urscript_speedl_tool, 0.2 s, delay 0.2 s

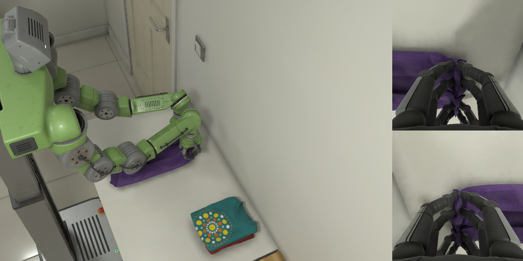R 49 1616 1105, 2 100 1, -90 3 -43, 1, tips 19 -5 147, 18 12 147, -18 9 146, -18 -8 147. L 0 1615 1207, 2 100 1, 91 -3 42, 0, tips 18 5 147, 18 -10 147, -18 -8 146, -18 10 147. Base. Camera 1658, 4 79 61, 100 -5 0

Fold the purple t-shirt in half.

speedl(in_tool([-0.001, 0.057, -0.102, 0.13, 0.00, 0.00]), a=5) # right
rq_move(255) # right
set_thumb([0.000, 0.000, 0.000]) # right
set_index([0.000, 0.000, 0.000]) # right
set_middle([0.000, 0.000, 0.000]) # right
set_ring([0.000, 0.000, 0.000]) # right
speedl(in_tool([0.001, -0.053, -0.100, -0.13, -0.01, 0.00]), a=5) # left
rq_move(255) # left
set_thumb([0.000, 0.000, 0.000]) # left
set_index([0.000, 0.000, 0.000]) # left
set_middle([0.000, 0.000, 0.000]) # left
set_ring([0.000, 0.000, 0.000]) # left
set_base([0.000, 0.000, 0.00])
